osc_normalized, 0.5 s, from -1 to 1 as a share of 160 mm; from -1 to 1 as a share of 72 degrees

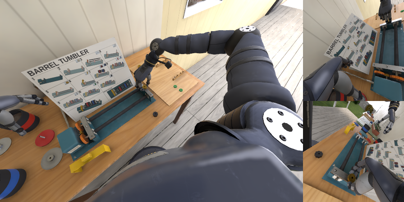R 479 -155 923, 0 -1 -100, -22 98 -1, 20, tips 15 27 124, 24 62 125, 7 61 125, -10 43 56, -22 41 51. L 429 301 1041, 0 0 -100, -87 50 0, 96, tips 15 12 123, 21 -106 124, 4 -106 125, -13 -107 122, -28 -104 102. Base. Camera 112 -29 1389, 47 -22 -85, -43 -90 0

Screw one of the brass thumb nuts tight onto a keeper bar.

[0.003, -0.003, 0.000, 0.003, 0.000, -0.526, 0.89, 0.000, 0.000, 0.000, 0.000, 0.000, 0.000, 0.000, 0.000, 0.000, 0.000, 0.000, 0.000, 0.000, 0.000, 0.000, 0.000, 0.000, 0.000, 0.000, 0.000, 0.000, -1.00, 0.000, 0.000, 0.000, 0.000, 0.000, 0.000, 0.000, 0.000, 0.000, 0.000, 0.000, 0.000, 0.000, 0.000, 0.000, 0.000, 0.000, 0.000]
